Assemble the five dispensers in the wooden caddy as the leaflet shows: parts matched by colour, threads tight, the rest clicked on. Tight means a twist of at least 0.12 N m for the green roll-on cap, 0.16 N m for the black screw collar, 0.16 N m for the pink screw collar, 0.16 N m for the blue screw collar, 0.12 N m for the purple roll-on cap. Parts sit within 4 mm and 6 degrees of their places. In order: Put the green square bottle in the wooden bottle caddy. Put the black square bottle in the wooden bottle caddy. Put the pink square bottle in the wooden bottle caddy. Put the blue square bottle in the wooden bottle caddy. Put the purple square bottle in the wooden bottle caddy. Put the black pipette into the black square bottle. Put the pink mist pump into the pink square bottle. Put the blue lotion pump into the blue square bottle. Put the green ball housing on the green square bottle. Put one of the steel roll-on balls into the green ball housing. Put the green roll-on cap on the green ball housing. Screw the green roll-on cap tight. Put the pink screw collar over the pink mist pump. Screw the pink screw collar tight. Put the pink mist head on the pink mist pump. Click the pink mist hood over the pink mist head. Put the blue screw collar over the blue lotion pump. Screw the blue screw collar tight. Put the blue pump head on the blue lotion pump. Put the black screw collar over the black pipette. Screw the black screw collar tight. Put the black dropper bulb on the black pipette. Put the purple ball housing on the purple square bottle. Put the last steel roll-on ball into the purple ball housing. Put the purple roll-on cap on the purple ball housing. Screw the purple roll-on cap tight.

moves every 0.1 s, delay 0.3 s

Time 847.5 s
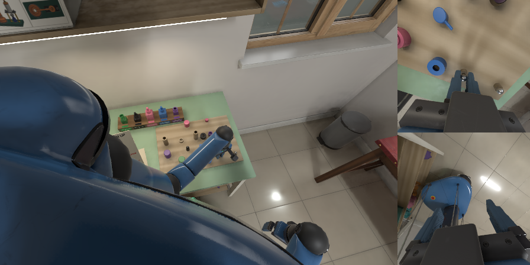C560 R578694246500600500582500443094e529643183 L529714340500600500590500544015e473652282 E530559

L456490517
L453494519500499501500
L451495519
L452495519500499500500
L452495519
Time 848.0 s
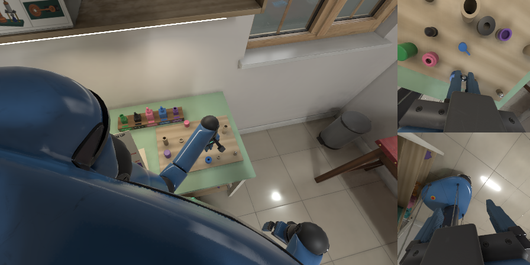C560 R578694246500600500582500442094e529643183 L512705347501600500589499545015e469652280 E530559

L452495520500499501500
L452495520
L452496520501499501500
L451496520
L451495520500499501500
